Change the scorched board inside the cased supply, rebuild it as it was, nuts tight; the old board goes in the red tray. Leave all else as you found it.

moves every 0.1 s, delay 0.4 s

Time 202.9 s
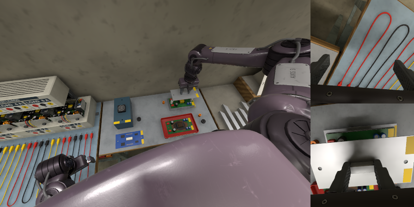C558 R550655366501600500599499515039e595552317 L411657255482598504417487445110e449609167

R500504499
R500503499
R499503499
R499503499
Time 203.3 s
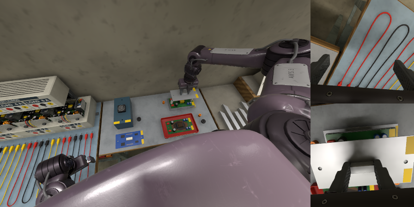C558 R550657366501600500599499515039e594553317 L411657255482598504417487445110e449609167

R499503498
R500503498
R500503499
R500502499
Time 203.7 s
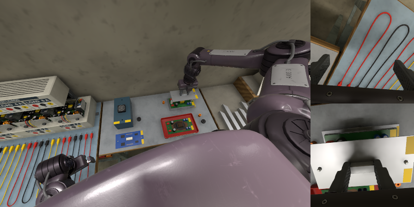C558 R550659366501600500599499515039e594554318 L411657255482598504417487445110e449609167

hold
hold
hold
hold
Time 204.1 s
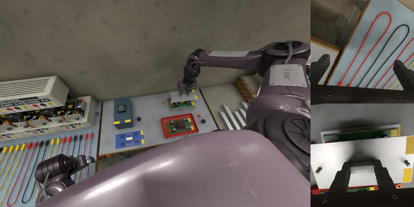C558 R550661366501600500599499515039e593554318 L411657255482598504417487445110e449609167

hold
R498498499
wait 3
R499507498
R499516498
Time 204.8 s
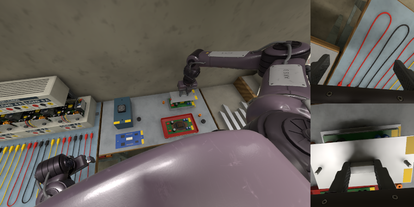C558 R550661366501600500599499515039e593555318 L411657255482598504417487445110e449609167

R500519498e492505505
R499518499
R499514499
R500509498
R500503498
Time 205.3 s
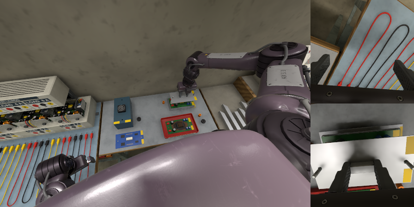C558 R550665366501600500599499515039e592556319 L411657255482598504417487445110e449609168

R500500498
hold
hold
R499499499500499500514
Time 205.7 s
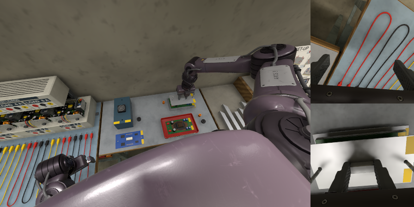C558 R550671366501600500599499515039e589558320 L411657255482598503417487445110e449609167

hold
hold
hold
hold
hold
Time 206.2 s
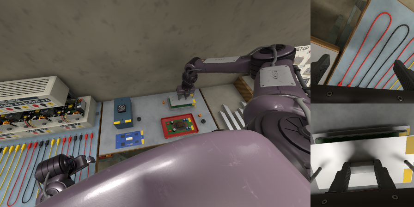C558 R550672366500600500599500516039e589558320 L411657255482598504417487445110e449609167

R500493498
R500482498
R500469499
R500460499
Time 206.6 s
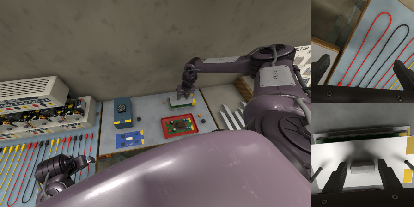C558 R550672366500600500599500516053e589558320 L411657255482598504417487445110e449609167

R502457497
R505456494
R513465487
R523483477
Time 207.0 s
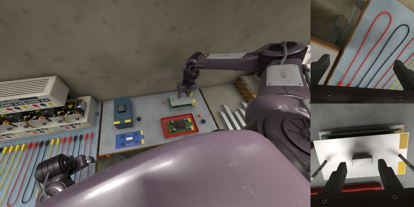C558 R550662366500600500599500516053e592555319 L411657255482598504417487445110e449609167

R530502471
R532514470
R531521471
R530523472500499500500
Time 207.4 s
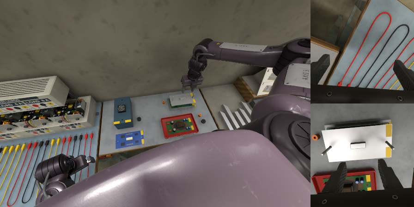C558 R554646362500600501599500516053e600550313 L411657255482598503417487445110e450609167

R528523472
R527524473
R522527478
R514528485
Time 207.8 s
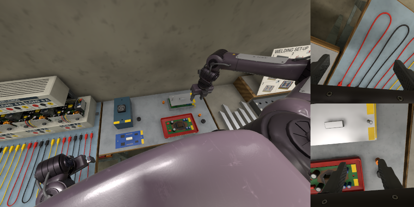C558 R568653350500600500599500516053e610551301 L410656255482598504417487445110e449609168

R507524493
R503517497
R500510498
hold
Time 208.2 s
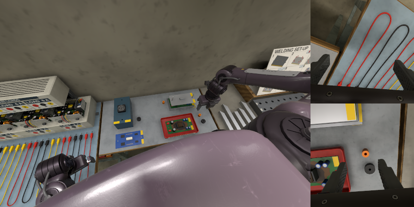C558 R578665340500600500599500517053e616552292 L410656255482598504417487445110e449609168

hold
hold
R500499499
R500505499500499500482
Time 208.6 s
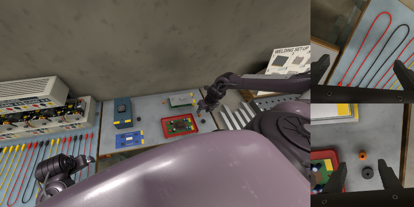C558 R580672338500600500599500517053e615554294 L410657255482598503417487445110e449609168

R500516499
R500523499500500500500
R500524499
R499520499
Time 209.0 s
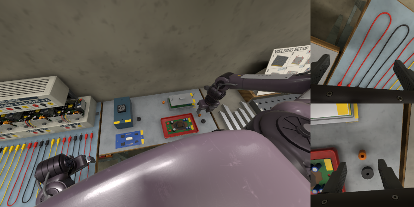C558 R580672339500600500599500517053e615554294 L410657255482598504417487445110e449609168

R499515499
R500509498
hold
hold
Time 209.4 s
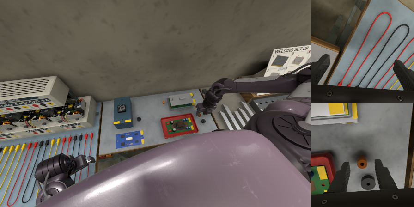C558 R580682338500600500599500517036e612556299 L410657255482598504417487445110e449609168

hold
R499499499500500500476
hold
hold
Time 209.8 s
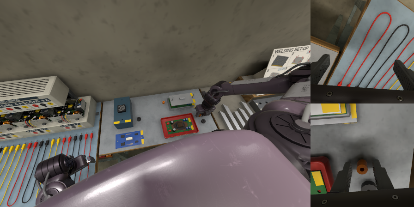C558 R580686338500600500599500517035e610558301 L410657255482598504417487445110e449609168

hold
R500499499
hold
R500496499
R499490499
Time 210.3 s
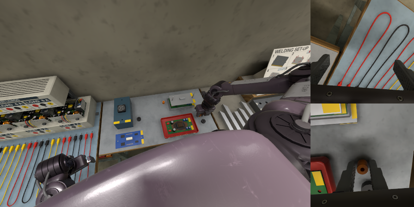C558 R580686338500600500599500517018e610558301 L410657255482598504417487445110e449609168

R499479500500500500490
R499464502
R496455507
R494453513
R491454520
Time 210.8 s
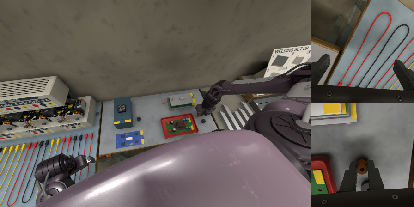C558 R580684338500600500599500517017e611557300 L410657255482598504417487445110e449609168

R489457526
R487461530
R486464533e487494521
R486472536e483493526
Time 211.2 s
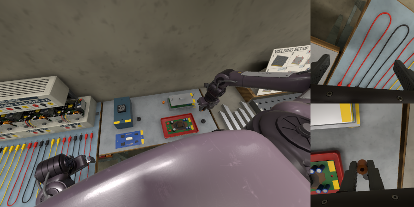C558 R579666342500600500599500517017e615553294 L410657255482598504417487445110e449609168

R485485537e477495530
R487501530
R492517518
R497523506
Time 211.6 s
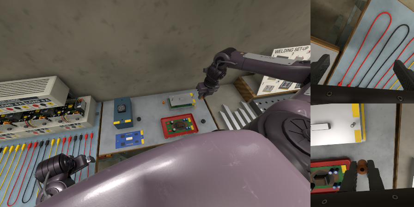C558 R574650355500600500599500517017e612552299 L410657255482598503417487445110e449609168

R500518500
R501510498
hold
hold
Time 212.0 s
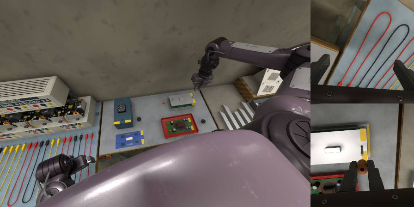C558 R569649368500600499599500517017e603551310 L411657255482598503417487445110e450609167

R498499499
hold
R500500499
R500502498
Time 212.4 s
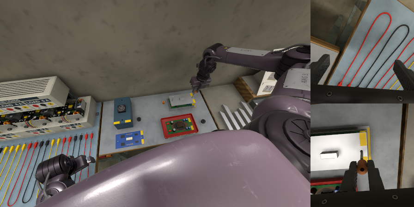C558 R569655368500600500599500517017e602553311 L410657255482598504417487445110e449609167

R499503498
R499503498
R500503499
R500504499
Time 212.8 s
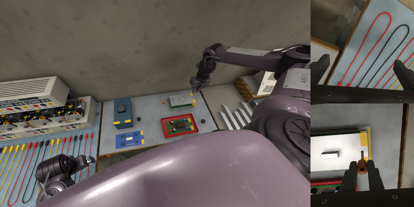C558 R569655369500600500599500517017e602553311 L411657255482598504417487445110e450609167

R500504499
R500504499
R499504498
R499503498
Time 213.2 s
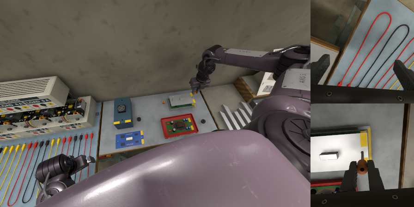C558 R569657368500600500599500517017e601554311 L410657255482598504417487445110e449609168

R500503499
R500504499
R499503499
hold
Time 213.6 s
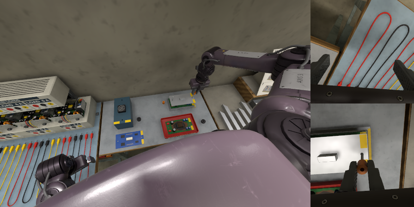C558 R569660368500600500599500517017e601554312 L410657255482598504417487445110e449609168

hold
hold
R499507499
R499515499
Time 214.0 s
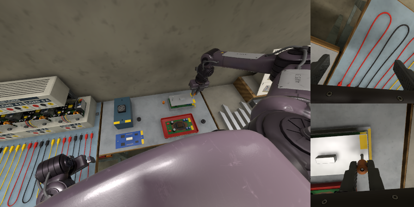C558 R569661368500600500599500517017e600555312 L410657255482598504417487445110e449609167

R500518499
R500516499
R499513498
R499509499
R500504499
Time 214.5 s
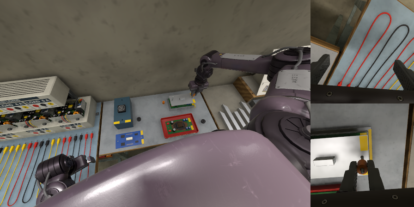C558 R568665369500600500599500517017e599556314 L410657255482598504417487445110e449609168

hold
hold
R500499499500500500518
hold
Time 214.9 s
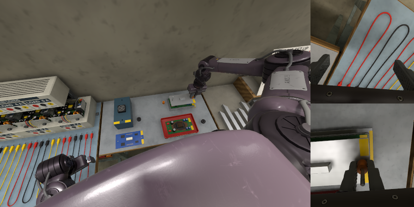C558 R569671368500600500599500517017e597559315 L410657255482598504417487445110e449609167

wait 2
R499499498
R499499498
R499493498
R500482499
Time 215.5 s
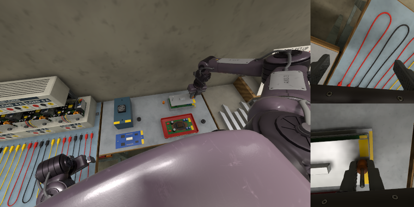C558 R569672369500600500599500517022e597559315 L411657255482598504417487445110e449609168

R500471499
R500462499
R497457498500507500500
R491454498500520500500
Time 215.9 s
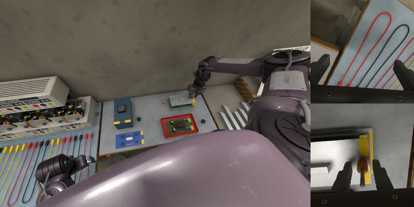C558 R569671368500600500599500517035e597559314 L411657255482598504417487445110e449609167

R482457498500529500500e500488501 Le499501500
R470464498500531499500
R459474497500531499500
R452485497499531500500e479492519
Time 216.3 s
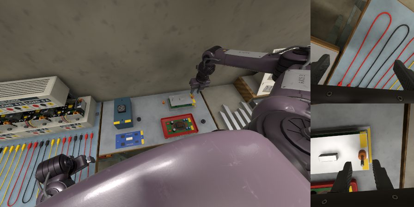C558 R568656368500600500599500513035e602554311 L410657255482598504417487445110e449609167

R450492496499532500500e472487522
R450495496500532500500e470486521
R452502496500532500500e468492520
R453510496500532500500e468503519
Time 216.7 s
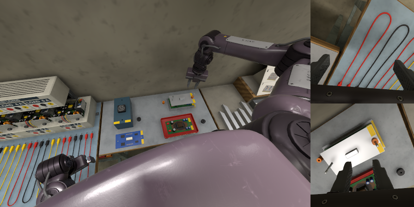C558 R556640368500600501595500469035e600550313 L410657255482598504417487445110e449609168

R458521497500532500500
R466532497500531500500
R475540498501528500500
R483544498501523501500
